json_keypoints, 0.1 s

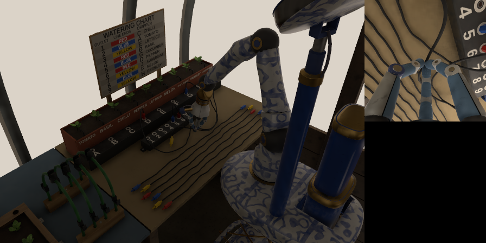R 464 -19 62, 15 11 -98, 59 -80 0, 1, tips 0 -10 148, 7 5 147, -4 6 147. Base. Camera -322 887 1037, 55 -57 -62, -73 -68 -1
{"arm": {"points": [446.1, -32.1, 179.5, 458.2, -10.8, 61.5, 470.8, -27.8, 61.6], "thumb": [0.0, -10.3, 147.8], "index": [6.5, 5.1, 146.7], "middle": [-4.4, 5.7, 146.6]}, "base": [0.0, 0.0, 0.000]}

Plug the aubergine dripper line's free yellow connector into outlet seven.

{"arm": {"points": [443.6, -44.1, 169.2, 451.9, -26.3, 50.4, 464.1, -42.1, 50.6], "thumb": [0.0, 4.1, 139.9], "index": [-7.5, -4.5, 137.7], "middle": [8.6, -4.9, 136.8]}, "base": [-0.1, 0.0, 0.000]}
